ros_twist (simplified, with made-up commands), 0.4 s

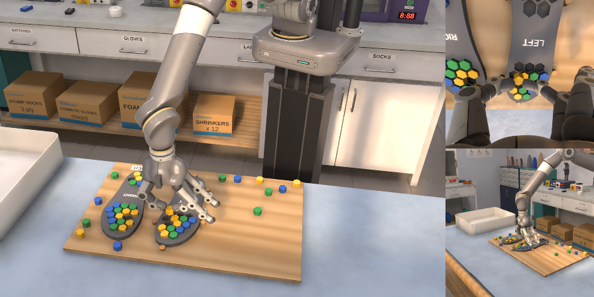R 688 -39 63, -2 5 -100, -38 92 5, 12, tips 0 -21 158, 30 117 164, 0 15 160, -30 114 166. Base. Camera 1385 535 862, -71 -42 -56, -52 86 1

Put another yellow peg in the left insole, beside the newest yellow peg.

twist: {linear: {x: 0.016, y: -0.020, z: -0.014}, angular: {x: 0.00, y: 0.00, z: -0.02}}
gripper: {position: 0.000}
thumb: {thumb_x: 0.000, thumb_y: 0.000, thumb_z: 0.000}
index: {index_x: 0.000, index_y: 0.000, index_z: 0.000}
middle: {middle_x: 0.000, middle_y: 0.000, middle_z: 0.000}
ring: {ring_x: 0.000, ring_y: 0.000, ring_z: 0.000}
cmd_vel: {linear: {x: 0.000, y: 0.000}, angular: {z: 0.000}}
